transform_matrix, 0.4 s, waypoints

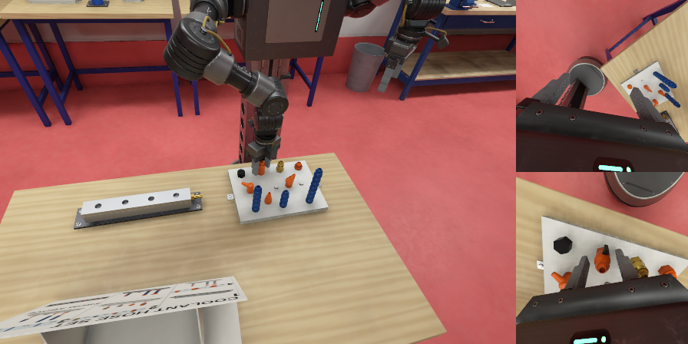R 435 -185 43, 0 0 -100, -46 89 0, 48. L 430 197 337, 0 0 -100, 60 -80 0, 110. Base. Camera 1070 -437 729, -65 25 -72, 28 96 8
right matrix: -0.886 -0.464 -0.005 0.435 -0.464 0.886 -0.002 -0.185 0.005 0.001 -1.000 0.043; gripper: 0.048
left matrix: 0.802 0.598 0.002 0.430 0.598 -0.802 0.000 0.197 0.002 0.001 -1.000 0.337; gripper: 0.110
base: 0.000 0.000 0.000

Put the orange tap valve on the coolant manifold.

right matrix: -0.886 -0.464 0.000 0.434 -0.464 0.886 -0.001 -0.185 0.000 -0.001 -1.000 0.044; gripper: 0.008
